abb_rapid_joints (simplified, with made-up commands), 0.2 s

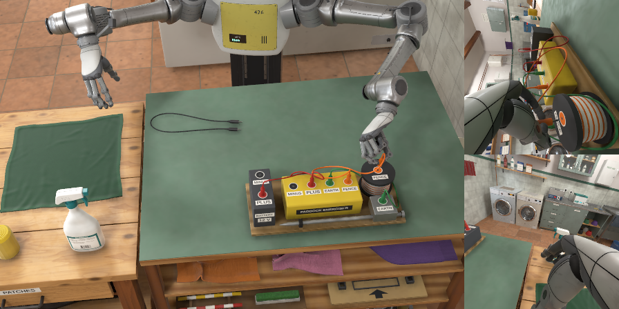R joints 81 70 -36 64 -89 85 -159, 704 -350 295, 0 37 -93, 100 0 0, 104, tips 9 -10 133, 25 112 135, 7 113 135, -11 113 131. L joints 80 88 -85 100 62 -20 -17, 770 480 126, 68 38 -63, -54 84 -7, 0, tips 18 -40 122, 21 -61 124, 7 -49 67, -11 -46 60. Torso joints 559. Base. Camera 1958 244 1459, -66 -12 -74, -14 99 -4
T_ROB_R: MoveAbsJ [80.9,70.3,-35.9,63.7,-88.7,85.0,-159.3], v10, fine, tool0;
T_ROB_R: g_MoveTo 103.7;
T_ROB_R: Set_thumb [8.8,-10.0,133.1];
T_ROB_R: Set_index [24.9,112.2,134.9];
T_ROB_R: Set_middle [6.5,112.7,135.3];
T_ROB_R: Set_ring [-11.4,113.1,131.3];
T_ROB_L: MoveAbsJ [79.8,88.3,-85.0,100.3,62.3,-20.0,-17.2], v10, fine, tool0;
T_ROB_L: g_MoveTo 0.0;
T_ROB_L: Set_thumb [17.9,-40.0,122.3];
T_ROB_L: Set_index [20.8,-61.5,124.0];
T_ROB_L: Set_middle [7.0,-48.6,67.5];
T_ROB_L: Set_ring [-10.8,-46.4,60.0];
Set_torso [559.2];
Set_base [0.0,0.0,0.0];

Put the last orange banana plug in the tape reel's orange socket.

T_ROB_L: MoveAbsJ [79.7,88.3,-84.9,100.5,62.0,-20.1,-16.9], v10, fine, tool0;
T_ROB_L: Set_thumb [19.4,-56.0,115.2];
T_ROB_L: Set_index [21.9,-47.2,116.7];
T_ROB_L: Set_middle [6.9,-48.3,66.8];
T_ROB_L: Set_ring [-10.8,-46.8,59.5];
Set_base [-0.1,0.0,0.0];
